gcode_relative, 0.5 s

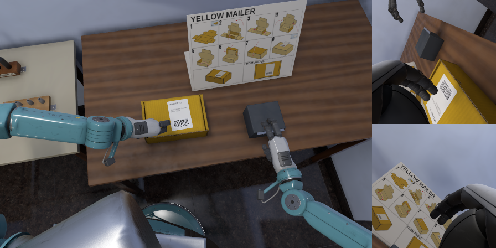R 428 -327 954, 67 16 -72, 70 17 69, 70, tips 15 4 124, 21 89 126, 4 89 125. L 426 38 936, 37 5 -93, -22 98 -3, 70, tips 15 -4 124, 21 -89 125, 4 -89 125. Base. Camera 164 -92 1736, 34 2 -94, 9 -100 1

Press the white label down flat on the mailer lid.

T1 G91 G1 X0.1 Y-8.4 Z1.4 A0.0 B0.0 C0.0 S69.5
T2 G91 G1 X-14.3 Y31.0 Z5.2 A0.0 B0.0 C0.0 S70.1
